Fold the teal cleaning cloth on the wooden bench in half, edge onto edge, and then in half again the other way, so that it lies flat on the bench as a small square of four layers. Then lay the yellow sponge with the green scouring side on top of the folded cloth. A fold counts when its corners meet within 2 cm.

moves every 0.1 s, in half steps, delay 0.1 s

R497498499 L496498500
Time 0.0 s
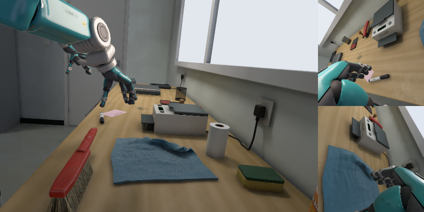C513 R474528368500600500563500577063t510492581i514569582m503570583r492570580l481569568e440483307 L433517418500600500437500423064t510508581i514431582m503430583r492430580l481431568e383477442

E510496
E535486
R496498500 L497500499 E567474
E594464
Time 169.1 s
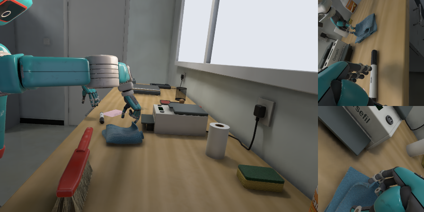C513 R475557429470595503595530492027t510506582i510556583m504529549r493527543l486526539e462511375 L422557474500600500417500556064t510508581i514432582m503430583r491430581l482433568e366522454

hold
hold
hold
hold
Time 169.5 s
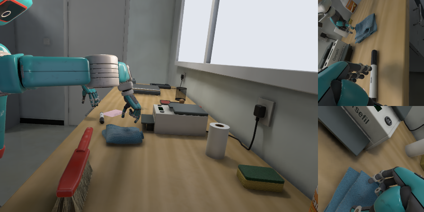C513 R476556429471596502595529492027t510506582i510556583m504529549r493527543l486526539e462511376 L422557474500600500417500556064t510508581i514432582m503430583r491430581l482433568e366522454

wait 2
R498506498
R498516500
R500520500
R500520500
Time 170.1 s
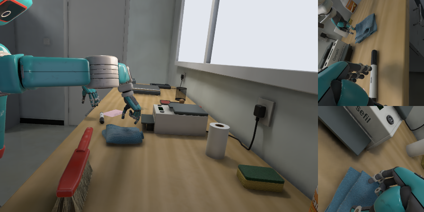C513 R476558429471596502595529492027t510506582i510556583m504529549r493527543l486526539e462512376 L422557474500600500417500556064t510508581i514432582m503430583r491430581l482433568e366522454

R498518498
R498516498
R498512498
R496508497
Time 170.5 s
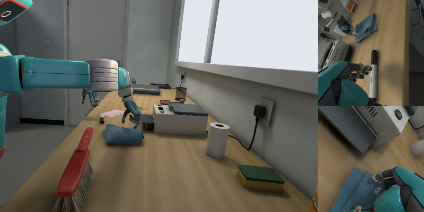C513 R476562429471596502595529492027t510506582i510556583m504529549r493527543l486526539e461514377 L422557474500600500417500556064t510508581i514432582m503430583r491430581l482433568e366522454

hold
R496500497
R496500501
R493500505
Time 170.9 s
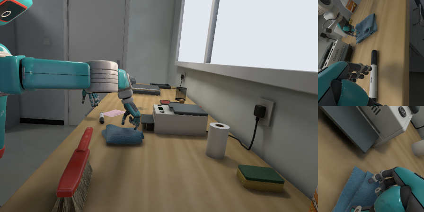C513 R476563430471596502595529492027t510506582i510556583m504529549r493527543l486526539e461514377 L422557474500600500417500556064t510508581i514432582m503430583r491430581l482433568e366522454

R493498507
R493498505
hold
hold
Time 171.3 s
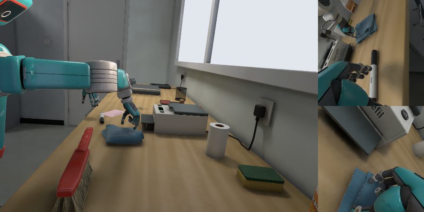C513 R475563431471596502595529492027t510506582i510556583m504529549r493527543l486526539e460515379 L422557474500600500417500556064t510508581i514432582m503430583r491430581l482433568e366522454

hold
R496496497
R496494499
R498496502
R497498504
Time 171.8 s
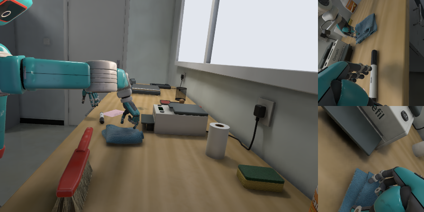C513 R475563432471596502595529492027t510506582i510556583m504529549r493527543l486526539e460515379 L422557474500600500417500556064t510508581i514432582m503430583r491430581l482433568e366522454

R495498505
R495498505
R495498503
R497498504
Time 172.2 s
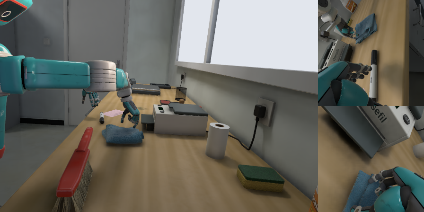C513 R474563434471596502595529492027t510506582i510556583m504529549r493527543l486526539e459515381 L422557474500600500417500556064t510508581i514432582m503430583r491430581l482433568e366522454

R498500502
hold
hold
hold
R502494498501498504500t500504500i500496500
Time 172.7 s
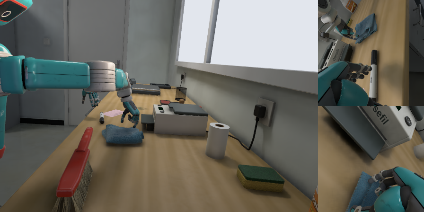C513 R474563434471596502595529492027t510506582i510556583m504529549r493527543l486526539e459515382 L422557474500600500417500556064t510508581i514432582m503430583r491430581l482433568e366522454

R508492500500496508500
R518494499500494510500i500496500
R525496497502492513500t500504500i500496500
R530498491502488513500t500502500
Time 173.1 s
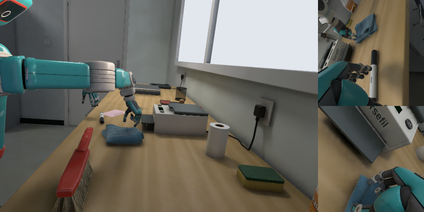C513 R476562435466594502594534494021t510509582i510552583m504529549r493527543l486526539e458515383 L422557474500600500417500556064t510508581i514432582m503430583r491430581l482433568e366522454

R529502487502486513500t500509499i500491499m500500499
R521506484500488510500t500503499i500496499
R514510480499490506500t500501500i500501500
R506510481t500497500
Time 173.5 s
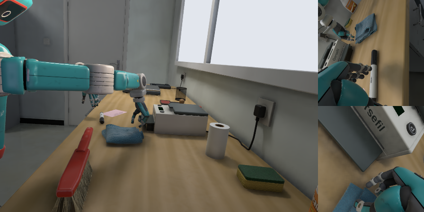C513 R483563433457590499590543503012t510516582i510545582m504529549r493527543l486526539e457517384 L422557474500600500417500556064t510508581i514432582m503430583r491430581l482433568e366522454

R499508484m500500501
R496502489t500499500
hold
hold
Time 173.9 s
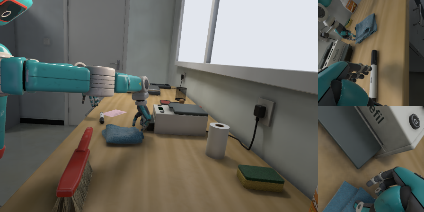C513 R484565431456590498590544505016t510513582i510549583m504529549r493527543l486526539e458518383 L422557474500600500417500556064t510508581i514432582m503430583r491430581l482433568e366522454

hold
hold
R495498493
R493498493
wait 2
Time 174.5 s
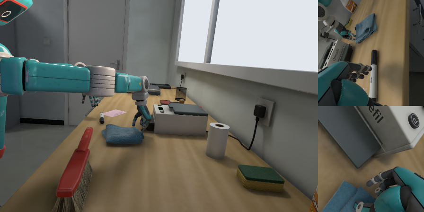C513 R484565431456590498590544505016t510513582i510549583m504529549r493527543l486526539e458518382 L422557474500600500417500556064t510508581i514432582m503430583r491430581l482433568e366522454

hold
R497500493502506502500t500503500i500497500
R498504491501510504500t501509498i501491498m500500499
R498506491500512502500t500503500i500497500
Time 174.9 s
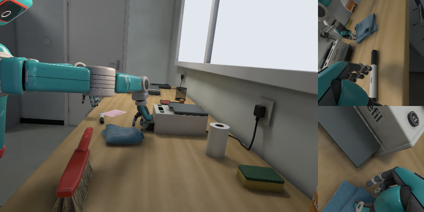C513 R484565431455589499589545502014t510514582i510548583m504529549r493527543l486526539e458518382 L422557474500600500417500556064t510508581i514432582m503430583r491430581l482433568e366522454

R495506493500510500500t500507498i500493498
R493504493500506500500t500499500i499500500
R491502492t500506499i501493499
R491500494t500499501i500501501
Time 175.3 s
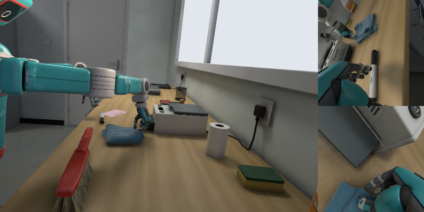C513 R484566430455589502589545497006t510520581i510542582m504529548r493527543l486526539e458519382 L422557474500600500417500556064t510508581i514432582m503430583r491430581l482433568e366522454

R493498495t500497501i500504501m500500501
R495494495
R495492495
R493492495
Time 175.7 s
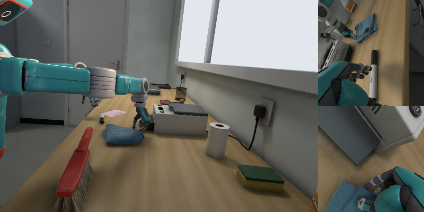C513 R483566430455589502589545497009t510518582i510544583m504529549r493527543l486526539e459519381 L422557474500600500417500556064t510508581i514432582m503430583r491430581l482433568e366522454

R493490495
R493490495
R491492494e497488504
R489494496e497492504
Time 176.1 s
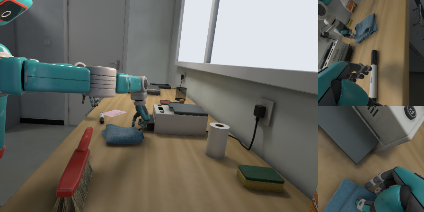C513 R483564430455589502589545497010t510517582i510545583m504529549r493527543l486526539e459518380 L422557474500600500417500556064t510508581i514432582m503430583r491430581l482433568e366522454

R489494496
R491496494
R495496495
hold
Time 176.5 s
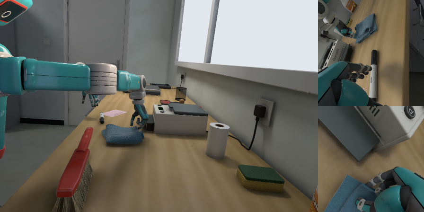C513 R481564430455589502589545497010t510517582i510545583m504529549r493527543l486526539e460516379 L422557474500600500417500556064t510508581i514432582m503430583r491430581l482433568e366522454

hold
Rt500504500i500495500
hold
Rt500504500i500495500
Rt499504500i500495500
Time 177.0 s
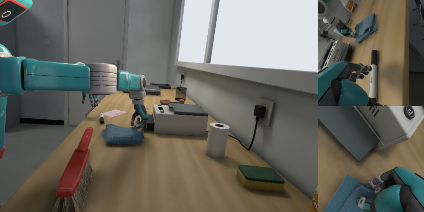C513 R481563430455589502589545497005t510520582i510541583m504529549r493527543l486526539e460516379 L422557474500600500417500556064t510508581i514432582m503430583r491430581l482433568e366522454

Ri500495500
Rt500504500i501495500
Rt500504500i501494499
Rt500504500i501495499
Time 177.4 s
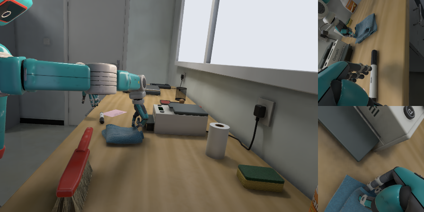C513 R481563430455589502589545497000t510524582i511536583m504529549r493527543l486526539e460516379 L422557474500600500417500556064t510508581i514432582m503430583r491430581l482433568e366522454

Rt500505500i501495498
Rt500506500
Rt500507499i501495498
Rt500508499i500496499
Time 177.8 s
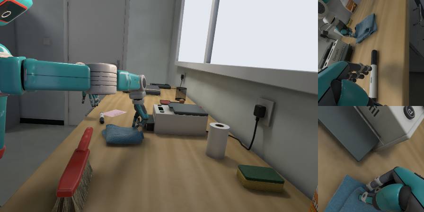C513 R481563430455589502589545497000t510525583i511535583m504529549r493527543l486526539e460516379 L422557474500600500417500556064t510508581i514432582m503430583r491430581l482433568e366522454

hold
Rt501508497i501494498
Rt502516495i503487495m500500498r500500499l500500499
Rt503522491i504481491r500500498
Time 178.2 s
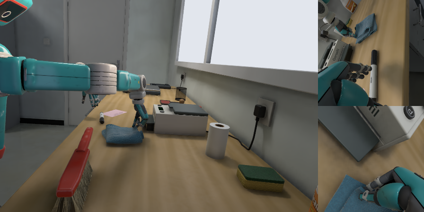C513 R481563430455589502589545497000t510526583i511535583m504529549r493527543l486526539e460516379 L422557474500600500417500556064t510508581i514432582m503430583r491430581l482433568e366522454

Rm500500498l501500498
Rm500500498r500500498
Rm500500498r500500498
Rm500500498l500500498
Rm500500498r500500498
Rm500500498
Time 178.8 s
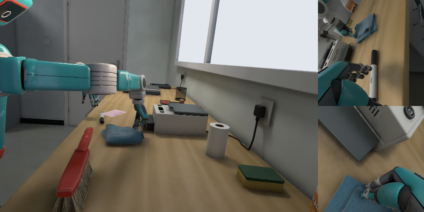C513 R481563430455589502589545497000t510528583i511534583m504529546r493527540l486526536e460516379 L422557474500600500417500556064t510508581i514432582m503430583r491430581l482433568e366522454

R497496495m500500498r500500498l500500499
R494492497m500500498l500501499
R494488497m500500498r500501499
R494486499m500500498
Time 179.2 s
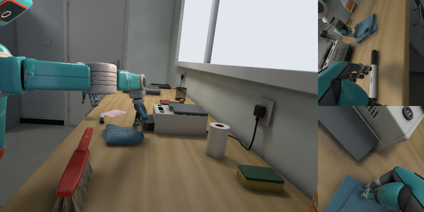C513 R481563430455589502589545497000t510528583i511534583m504529543r493527538l486527535e460516379 L422557474500600500417500556064t510508581i514432582m503430583r491430581l482433568e366522454

R493484503r500501499l500501499
R491484504
R491488504
R491492506
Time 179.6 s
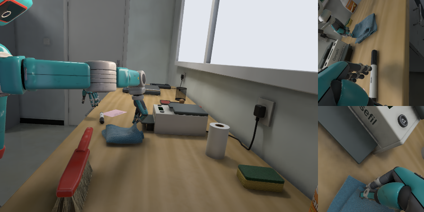C513 R480560431455589502589545497000t510528583i511534583m504529542r493528537l485528534e459514380 L422557474500600500417500556064t510508581i514432582m503430583r491430581l482433568e366522454

R493496507
R493498505
R493498503
hold
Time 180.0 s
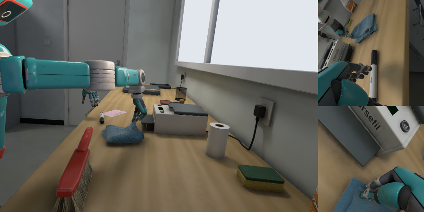C513 R480559433455589502589545497000t510528583i511534583m504529542r493528537l485528533e458514383 L422557474500600500417500556064t510508581i514432582m503430583r491430581l482433568e366522454

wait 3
R494500497
R496500499
R496504501
R496510499
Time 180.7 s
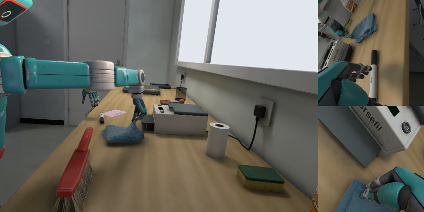C513 R480559434455589502589545497000t510528583i511534583m504529542r493528537l485528533e457515384 L422557474500600500417500556064t510508581i514432582m503430583r491430581l482433568e366522454

R498512498
R499512496
R497512495
R497512493
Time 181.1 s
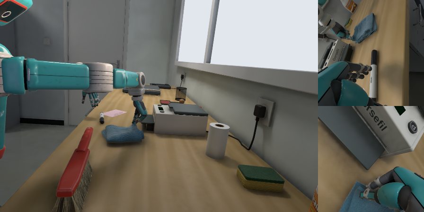C513 R480562435455589501589545497000t510528583i511534583m504529542r493528537l485528533e456516385 L422557474500600500417500556064t510508581i514432582m503430583r491430581l482433568e366522454

R497508493
R497502493
hold
hold
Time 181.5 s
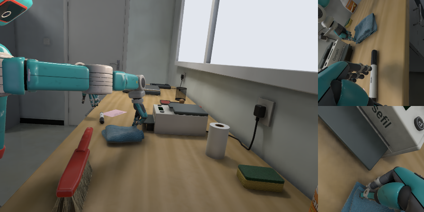C513 R480564435455589502589545497000t510528583i511534583m504529542r493528537l485528533e456517386 L422557474500600500417500556064t510508581i514432582m503430583r491430581l482433568e366522454

R497498495500500498500
R497498495501500496500t501513495i502489495m500500501r500500501l500500501
R497498495499500494500t500499499i500501499m500498503r500499504l501499503
R497498493500500492500t500489499i499510500m500498505r500498504l501498504
R497498495500500492500t500488499i498511500m500499505r500499505l501499504
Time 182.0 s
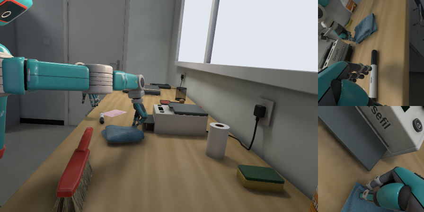C513 R481564435458591501591542497000t510527583i511537583m504528544r493527539l486527535e456517386 L422557474500600500417500556064t510508581i514432582m503430583r491430581l482433568e366522454

R497496495500500492500t500488498i498510499m500500502
R497496495500500490500t500495500i499504500m500500501l500500501
R499496496502500490500i500501500m500500501r500500501l500500501
R499496496501500492500m500501502
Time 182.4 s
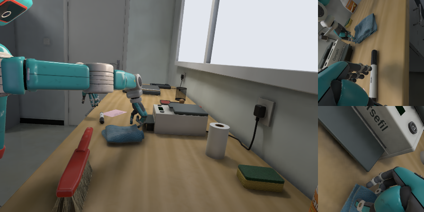C513 R481564435464593501593536497012t510515582i509547583m504528547r493527543l486526538e457516385 L422557474500600500417500556064t510508581i514432582m503430583r491430581l482433568e366522454

R499496496499500494500m500501501
R501496496499500494500
R501494496499500494500
R499488494m500500501
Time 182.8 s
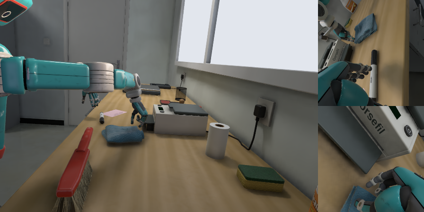C513 R482563435469595501595531497012t510516582i510546583m504528548r493527543l486526539e457516384 L422557474500600500417500556064t510508581i514432582m503430583r491430581l482433568e366522454

R498482491501500496500
R496478489501496494500
R497472485501492494500
R496466479499488494500
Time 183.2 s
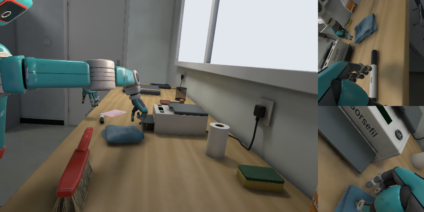C513 R482559434472596501596528499012t510516582i510546583m504528549r493527543l486526539e458514383 L422557474500600500417500556064t510508581i514432582m503430583r491430581l482433568e366522454

R493462472500484492500
R493464470502480490500
R495470473501482492500e510478469
R497482481501490496500
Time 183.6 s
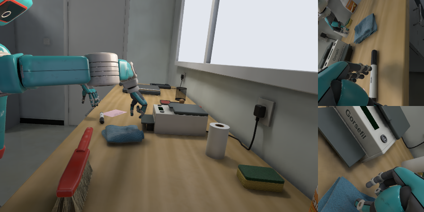C513 R481552429478598498597522511012t510516582i510546583m504528549r493527543l486526539e462510375 L422557474500600500417500556064t510508581i514432582m503430583r491430581l482433568e366522454

hold
hold
hold
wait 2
R500500500
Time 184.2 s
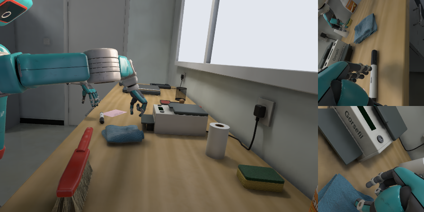C513 R482551428479598498597521513012t510516582i510546583m504528549r493527543l486526539e463507372 L422557474500600500417500556064t510508581i514432582m503430583r491430581l482433568e366522454

hold
hold
hold
R512498480499500494500 L497494495
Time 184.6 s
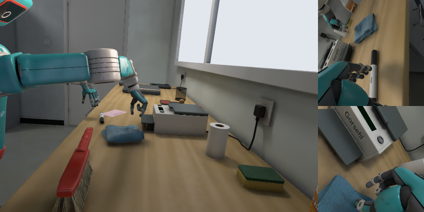C513 R482551428479598498597521514012t510516582i510546583m504528549r493527543l486526539e462508373 L422557474500600500417500556064t510508581i514432582m503430583r491430581l482433568e366522454

R529498463500500490500 L497490495
R547498444503502486500 L497486495
R560498430503502482500 L497482495
R567500423502502478500 L497482493
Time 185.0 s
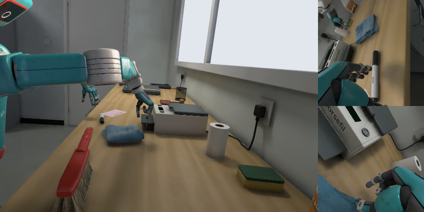C513 R490551420487599499598513513012t510516582i510546583m504528549r493527543l486526539e465508366 L422555474500600500417500556064t510508581i514432582m503430583r491430581l482433568e366522454

R570500420500502478500 L497482495
R570498420502502478500e504506446 L496480497
R570498421502504478500e499504449 L497480495
R568500421502504478500 L497482495
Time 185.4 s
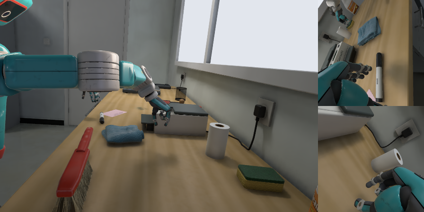C513 R506551403503600500599497512012t510516582i510546583m504528549r493527543l486526539e466509352 L422551474500600500417500556064t510508581i514432582m503430583r491430581l482433568e366520454

R568500421502502478500 L494482497
R569498423502502476500 L494482497
R569498423502502476500 L496480497
R567498423502502478500 L496480497
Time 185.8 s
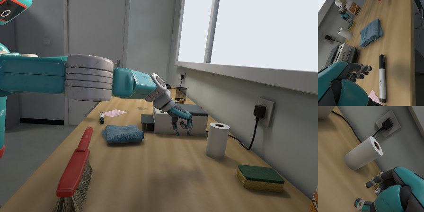C513 R522551386520598501598480509012t510516582i510546583m504528549r493527543l486526539e465512341 L422547473500600500417500556064t510508581i514432582m503430583r491430581l482433568e366518454

R567498423502504478500 L496482497
R565498427502504478500 L494482497
R560498432502502480500 L494484497
R544498449501502484500 L494488499
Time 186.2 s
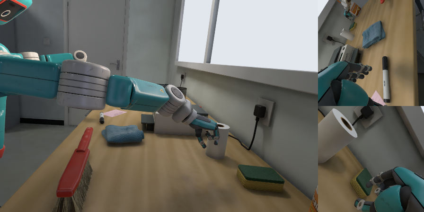C513 R538551370535594502593465507012t510516582i510546583m504528549r493527543l486526539e464515337 L422543473500600500417500556064t510508581i514432582m503430583r491430581l482433568e367516454

R527498466502502490500 L496492499
R512498482501500494500 L496494497
hold
hold
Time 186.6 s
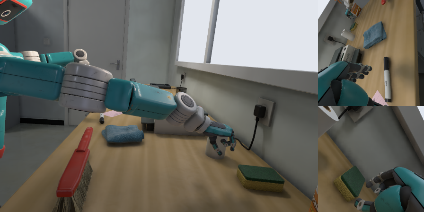C513 R544551364541591503591459506012t510516582i510546583m504528549r493527543l486526539e465516339 L422542473500600500417500556064t510508581i514432582m503430583r491430581l482433568e367515454

hold
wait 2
R491498502
hold
hold
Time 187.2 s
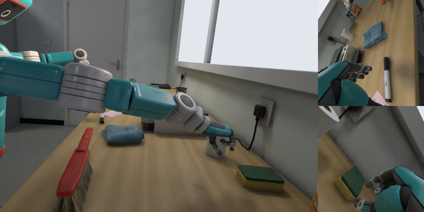C513 R544551364541591503591459506012t510516582i510546583m504528549r493527543l486526539e465516338 L422542473500600500417500556064t510508581i514432582m503430583r491430581l482433568e367515454

hold
Rt501501500i500501500
Rt515508499i500508500m499501508r500499502
Rt530521492i500529495m498514527r499503518l500499507
Rt532533481i506542486m497547531r497527535l496509524
Rt518540472i506535484m498567512r496562524l489536527
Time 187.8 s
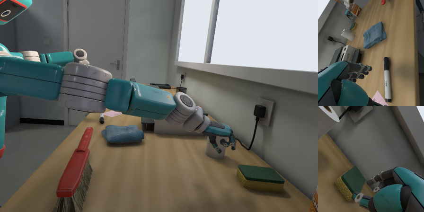C513 R544551364541591503591459506011t525523582i510557583m504529560r493525548l486526541e465516338 L422542473500600500417500556064t510508581i514432582m503430583r491430581l482433568e367515454

Rt499535473m500556494r496565503l487552511
Ri504507494r497544486l490545494
Rt493510491i502505495m501509493r499516488l497521490
Rt496504497m501505495r500505495l500507495
